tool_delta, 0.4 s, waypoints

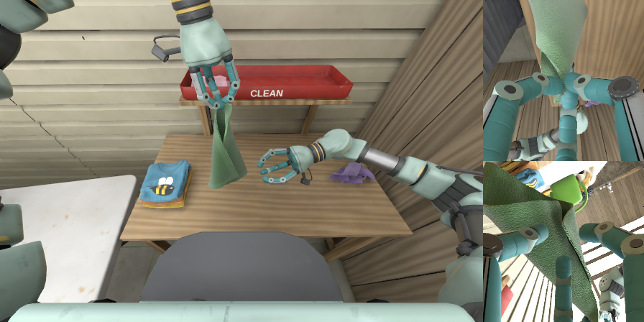R 73 406 317, -93 31 -19, -15 -80 -58, 36, tips 0 -26 146, 22 13 147, -22 13 147. L -47 190 346, 18 98 -1, -41 8 91, 0, tips 0 8 142, 3 -6 141, -8 2 141. Base. Head 0 48. Camera 640, 0 75 67, 100 0 0

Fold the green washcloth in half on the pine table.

R499499501500500500501t500500500i500500500m500500500 L500500500500499500528t500478484i474519473m530510475 B500500500
